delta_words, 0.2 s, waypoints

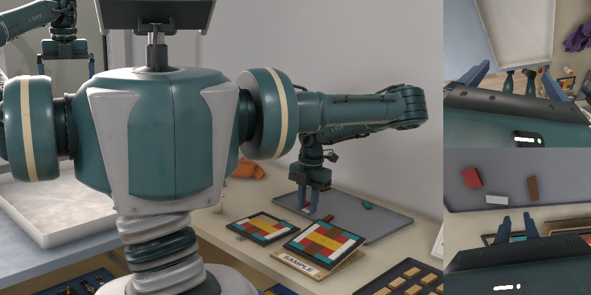R 250 565 1248, 0 100 0, 73 0 -68, 27. L -403 236 1269, 0 100 0, 95 0 31, 110. Base. Camera 611, 0 30 95, 100 -1 0

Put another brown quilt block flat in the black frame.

R right 43 down 5 away 3 ccw 3 L right 0 B500500500
